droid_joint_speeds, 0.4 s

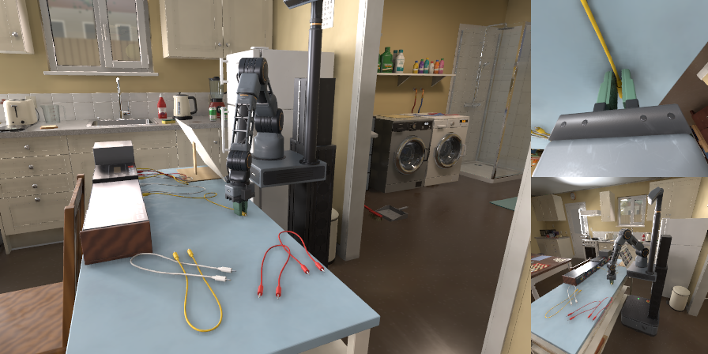R joints -52 42 116 0 22 -55, 304 312 12, 0 0 -100, -96 -29 0, 11. Torso joints 528. Base. Camera 658 1391 472, -37 -89 -28, -92 38 1

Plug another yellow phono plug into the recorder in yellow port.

[0.00, -0.11, 0.04, 0.00, 0.06, 0.00, 1.00, 0.000, 0.000, 0.000, 0.000]
